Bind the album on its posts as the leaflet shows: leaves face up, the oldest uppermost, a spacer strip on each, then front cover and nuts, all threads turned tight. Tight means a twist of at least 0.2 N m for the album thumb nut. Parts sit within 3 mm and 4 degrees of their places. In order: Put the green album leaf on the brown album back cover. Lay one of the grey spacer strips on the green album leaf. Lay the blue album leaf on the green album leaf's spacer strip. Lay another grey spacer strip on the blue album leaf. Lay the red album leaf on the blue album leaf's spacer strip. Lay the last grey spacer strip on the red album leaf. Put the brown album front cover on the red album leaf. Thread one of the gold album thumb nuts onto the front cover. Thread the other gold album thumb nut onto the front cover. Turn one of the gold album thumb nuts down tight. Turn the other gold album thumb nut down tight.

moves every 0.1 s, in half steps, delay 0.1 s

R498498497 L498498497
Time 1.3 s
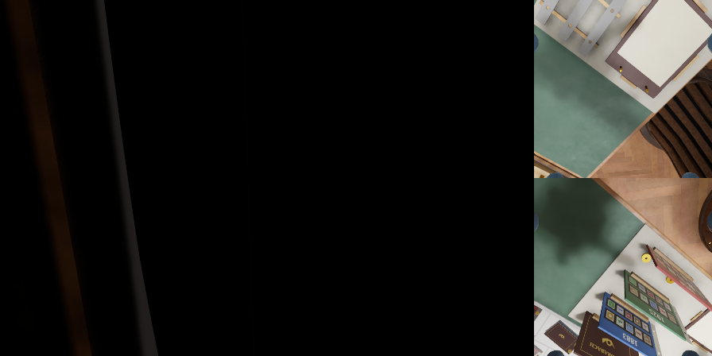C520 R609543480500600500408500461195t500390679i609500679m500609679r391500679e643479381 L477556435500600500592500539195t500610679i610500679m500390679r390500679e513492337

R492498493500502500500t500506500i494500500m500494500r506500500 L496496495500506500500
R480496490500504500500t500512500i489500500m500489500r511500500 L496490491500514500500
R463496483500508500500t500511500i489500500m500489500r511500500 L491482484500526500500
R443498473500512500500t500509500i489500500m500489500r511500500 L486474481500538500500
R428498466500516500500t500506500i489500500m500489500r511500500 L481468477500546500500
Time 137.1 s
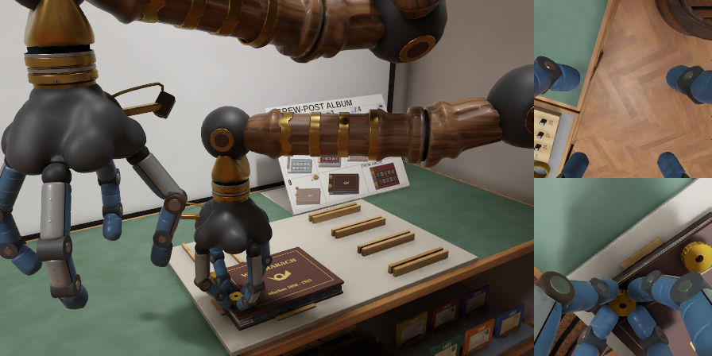C520 R484611415500600500586500551022t500480679i521500679m500521678r479500678e586529397 L453558356500600500600500507113t500567679i566500679m500434679r434500679e544501404

R502494499500452500500t500498499i501500499m499502499r498500499
R502496499500414500500t500494499i504500499m499505500r495500500e500496520
R503498500500402500500t500495500i506500500m500505501r496500501
R503498500500402500500t500496501i505500501r496500502
R502498499498402501500m500502501
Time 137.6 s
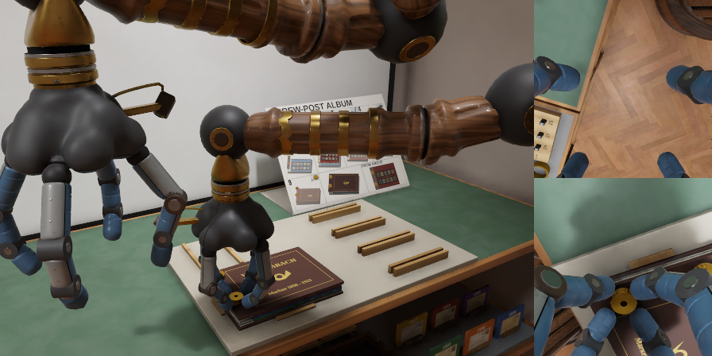C520 R484611415501600500534499594033t500473678i526500678m500526678r474500678e587529400 L453558356500600500600500507113t500567679i566500679m500434679r434500679e544501404

R502498499498400501500m500501501
R503498500500400500500
R503498500500402500500
R502498499500402500500
R502498499500402500500
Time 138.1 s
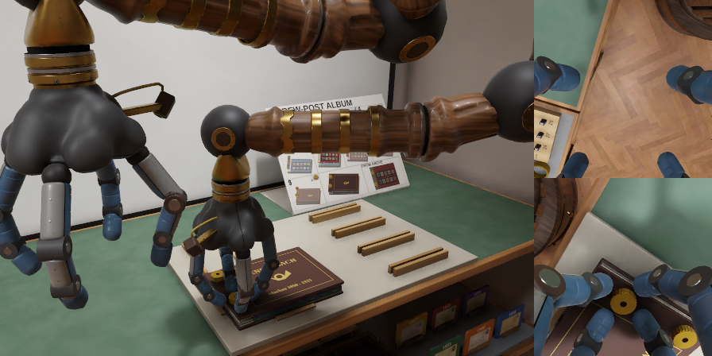C520 R484611415500600500451500587035t500473679i527500678m500527679r473500679e588528404 L453558356500600500600500507113t500567679i566500679m500434679r434500679e544501404

R503498500500402500500
R501498502500402500500
R500498500499402498500e495488526
R502498499499402498500
R504498499500402500500
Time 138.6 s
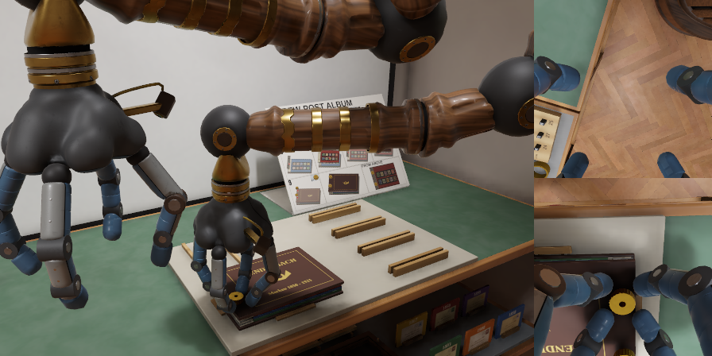C520 R484611415500600500401500512035t500473679i527500678m500527679r473500679e587527409 L453558356500600500600500507113t500567679i566500679m500434679r434500679e544501404

R504498499500402500500
R502498499500402500500
R502498499500402500500
R503498500499400498500e494486532
R503498500499398498500
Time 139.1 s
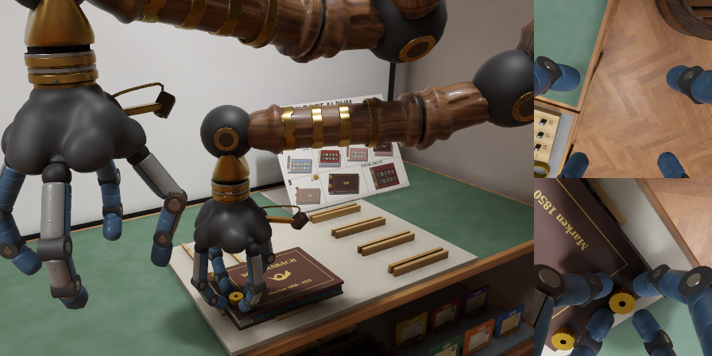C520 R484611415500600501432501427035t500473679i527500679m500527679r473500679e587525415 L453558356500600500600500507113t500567679i566500679m500434679r434500679e544501404

R503498500500396500500
R502498499498396501500
R502498499498398501500
R502498499500398500500
R503498500500398500500
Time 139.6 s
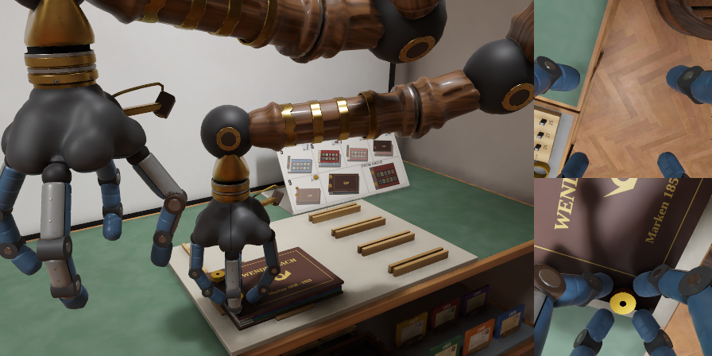C520 R484611415500600500533501406035t500473679i527500679m500527679r473500679e587521423 L453558356500600500600500507113t500567679i566500679m500434679r434500679e544501404

R503498500499396498500e487474537
R503498500499396498500
R502498499500398500500t500503500i497500500m500497500r503500500
R503498500498398501500t500505500i496500500m500495500r505500500
R503498500498404501500t500505500i496500500r505500500
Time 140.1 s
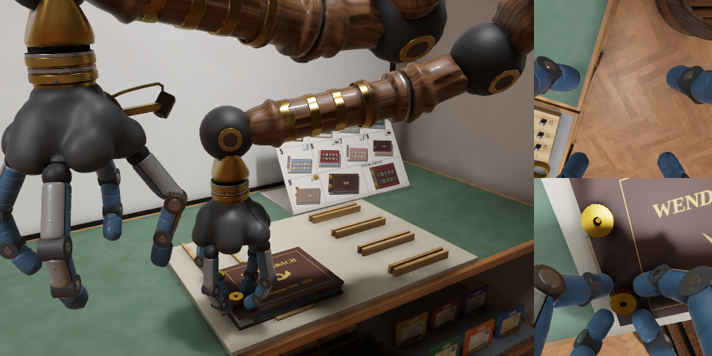C520 R484611415500600501594500466032t500474679i526500679m500526679r474500679e584515432 L453558356500600500600500507113t500567679i566500679m500434679r434500679e544501404

R503500500500442500500t500505500i495500500m500495500r506500500
Rt500504500i495500500m500495500
R502498499t500501500i499500500m500499500r501500500
Rt500506497i492500496m500492496r509500495
Rt500510494i487500492m500487492r515500491
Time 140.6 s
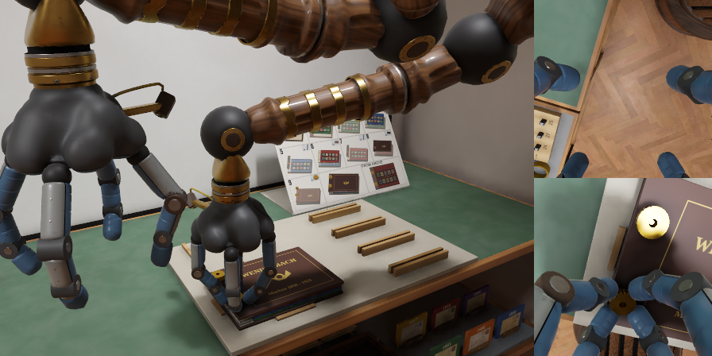C520 R484611415500600501600500501022t500479679i521500679m500521679r479500679e583513434 L453558356500600500600500507113t500567679i566500679m500434679r434500679e544501404

Rt500508495i489500494m500489494r512500493
hold
Rt500509495i489500494m500488493r513500493
Rt500510495i487500493m500486493r515500492
R503494500i486500492m500486492
Rt500511494r516499491
Ri485500492m500485492
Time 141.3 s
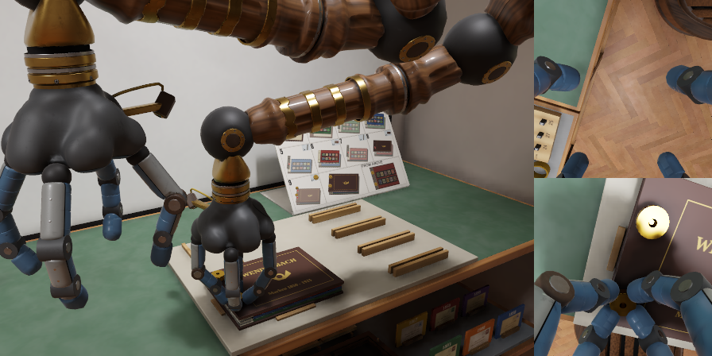C520 R484611415500600500600500501018t500481678i519500677m500518677r481500678e583513434 L453558356500600500600500507113t500567679i566500679m500434679r434500679e544501404

Rm500485491r517499490
Rt500512493i485500491m500484491
R503496500500522500500i484500491r518500490
R503496500500564500500m500483490
R503498500500594500500t500513492i482500489m500482489r520499488
R504498499500604500500t500514492i481500489m500481489r521499488
R503498500501604502500
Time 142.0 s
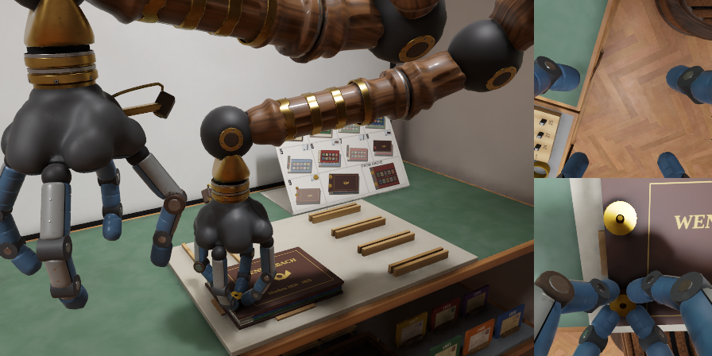C520 R484611415500600500582499443017t500482678i519500677m500518677r482500678e585518428 L453558356500600500600500507113t500567679i566500679m500434679r434500679e544501404

R503498500501604502500
R503498500502604499500
R503498500502604499500
R503496500503604500500e503510478
R504496499501604502500
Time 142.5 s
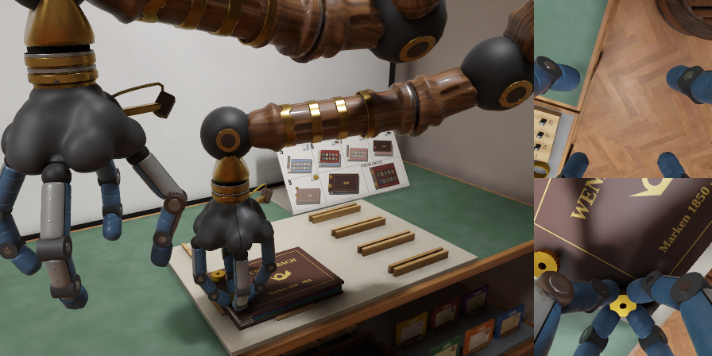C520 R484612416500600500507500400017t500482677i519500677m500519677r482501678e587523420 L453558356500600500600500507113t500567679i566500679m500434679r434500679e544501404

R506496501500604500500
R504498499500604500500
R504498499502604499500
R504498499502602499500m499480488r520498488
R504496499501598502500
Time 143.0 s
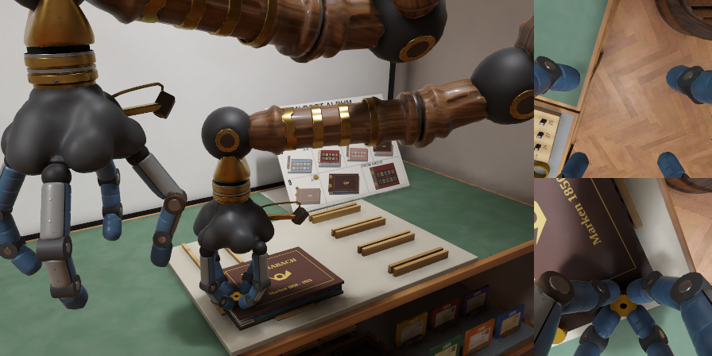C520 R485612415500600500420500440017t500482677i519500677m500519677r482501678e588526413 L453558356500600500600500507113t500567679i566500679m500434679r434500679e544501404

R504496499501598502500
R504498499500600500500
R504496499500600500500
R504496499500598500500
R504498499502598499500
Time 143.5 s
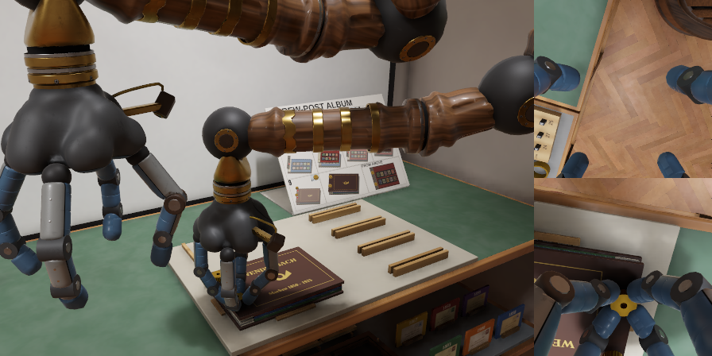C520 R485612415500600500405500530017t500482677i519500677m501519677r482501678e588528406 L453558356500600500600500507113t500567679i566500679m500434679r434500679e544501404

R504498499502598499500
R504496499500598500500
R503496498500600500500
R503496498501600502500e497500492
R502498499501598502500i481501488m497480488r520497488
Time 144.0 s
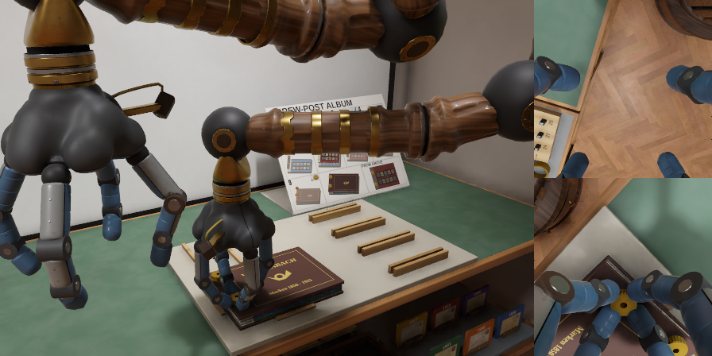C520 R485612415501600500468500595017t500482678i519500677m501519677r482501678e588528402 L453558356500600500600500507113t500567679i566500679m500434679r434500679e544501404

R502496499500598500500
R502496499500600500500
R502498499501600502500
R502496499503598500500t500507497i490501495m499490495r510499495
R502496499502598499500t500500501i500500501m501500500r501500500
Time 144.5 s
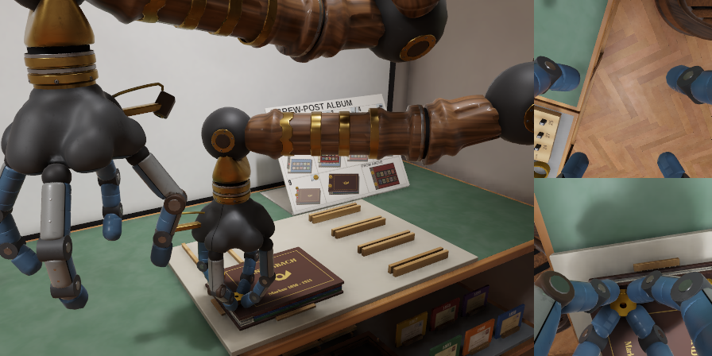C520 R485612415500600500558500581017t500481678i519500677m500518677r482500678e587529399 L453558356501600500600499507113t500567679i566500679m500434679r434500679e544501404

R502496499500584500500t500499500i501500500m500501500r499500500
R503492500501546502500t500499499i502500500m500502500r499500500
R503492500501498502500t500498498i502501499m500502499r498499499
R503494500500446500500t500498499i502500499m500503499r498500499
R502496499500412500500t500495500i504500500m500505500r494500499
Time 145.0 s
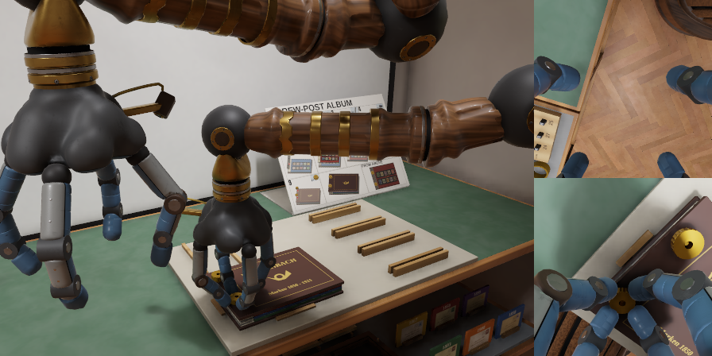C520 R485611416500600500585500553023t500478678i521500677m500521677r479500678e587529398 L453558356500600500600500507113t500567679i566500679m500434679r434500679e544501404

R502498499500402500500t500495501i504500501m500505501r494500500
R503498500500402500500i504500502m500504502r495500501
R502498499500400500500
R502498499500400500500i502500501m500502501
R503498500500402500500e499496523
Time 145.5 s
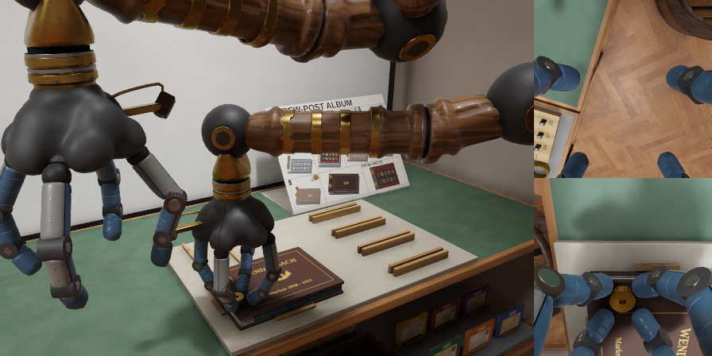C520 R485611415500600501507499600034t500473679i526500679m500526679r473500678e587528401 L453558356500600500600500507113t500567679i566500679m500434679r434500679e544501404

R503498500500402500500
R503498500499402498500
R503498498499400498500
R502498499498400501500
R502498499498402501500
